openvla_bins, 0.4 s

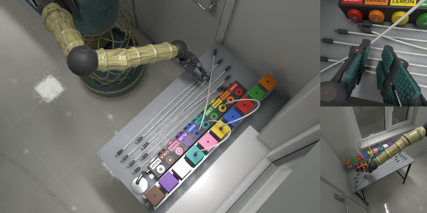R 213 -162 1640, 56 47 68, -72 68 12, 22. Base. Camera 1630, -2 -32 -95

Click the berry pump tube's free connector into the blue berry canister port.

163 70 151 169 104 196 51 128 128 128
